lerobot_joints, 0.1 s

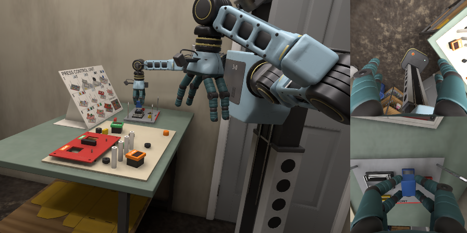R joints 71 74 -75 59 -94 87 -93, 442 -602 878, -5 -1 -100, -21 -98 2, 21, tips 19 -19 130, 19 18 130, -19 19 130, -19 -18 130. L joints 130 85 -96 133 -63 112 -9, 301 299 1092, 0 0 -100, 48 -88 0, 112, tips 19 66 131, 19 -66 131, -19 -66 131, -19 66 131. Torso joints 669. Base. Camera 456 878 1237, -15 -95 -28, -99 13 9
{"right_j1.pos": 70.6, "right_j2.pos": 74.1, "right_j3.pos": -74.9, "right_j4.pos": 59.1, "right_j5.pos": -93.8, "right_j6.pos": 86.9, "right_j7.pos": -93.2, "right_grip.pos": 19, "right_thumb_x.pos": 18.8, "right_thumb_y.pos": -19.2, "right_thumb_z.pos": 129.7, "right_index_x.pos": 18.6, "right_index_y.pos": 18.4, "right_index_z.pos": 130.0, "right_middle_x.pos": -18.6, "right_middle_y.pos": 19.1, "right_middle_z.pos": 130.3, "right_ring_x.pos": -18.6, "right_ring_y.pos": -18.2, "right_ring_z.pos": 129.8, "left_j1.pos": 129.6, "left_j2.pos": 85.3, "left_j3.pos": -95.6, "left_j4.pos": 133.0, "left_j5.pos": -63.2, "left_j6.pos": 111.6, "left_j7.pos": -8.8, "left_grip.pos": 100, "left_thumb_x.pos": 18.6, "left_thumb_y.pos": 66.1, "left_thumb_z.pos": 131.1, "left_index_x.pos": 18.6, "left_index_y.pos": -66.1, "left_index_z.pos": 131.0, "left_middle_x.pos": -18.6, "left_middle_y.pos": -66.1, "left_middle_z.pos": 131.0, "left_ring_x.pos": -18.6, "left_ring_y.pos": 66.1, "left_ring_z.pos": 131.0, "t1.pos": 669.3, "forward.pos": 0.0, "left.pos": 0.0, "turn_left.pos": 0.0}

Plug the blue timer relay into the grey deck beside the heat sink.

{"right_j1.pos": 68.7, "right_j2.pos": 73.8, "right_j3.pos": -75.3, "right_j4.pos": 59.0, "right_j5.pos": -93.3, "right_j6.pos": 84.2, "right_j7.pos": -93.0, "right_grip.pos": 6, "right_thumb_x.pos": 18.6, "right_thumb_y.pos": 0.4, "right_thumb_z.pos": 121.6, "right_index_x.pos": 18.6, "right_index_y.pos": -13.1, "right_index_z.pos": 113.2, "right_middle_x.pos": -18.6, "right_middle_y.pos": -13.4, "right_middle_z.pos": 112.6, "right_ring_x.pos": -18.6, "right_ring_y.pos": 12.7, "right_ring_z.pos": 113.7, "left_j1.pos": 129.6, "left_j2.pos": 85.3, "left_j3.pos": -95.6, "left_j4.pos": 133.1, "left_j5.pos": -63.2, "left_j6.pos": 111.6, "left_j7.pos": -8.7, "left_grip.pos": 100, "left_thumb_x.pos": 18.6, "left_thumb_y.pos": 66.1, "left_thumb_z.pos": 131.0, "left_index_x.pos": 18.6, "left_index_y.pos": -66.1, "left_index_z.pos": 131.0, "left_middle_x.pos": -18.6, "left_middle_y.pos": -66.1, "left_middle_z.pos": 131.0, "left_ring_x.pos": -18.6, "left_ring_y.pos": 66.1, "left_ring_z.pos": 131.0, "t1.pos": 669.4, "forward.pos": 0.1, "left.pos": 0.0, "turn_left.pos": 0.0}
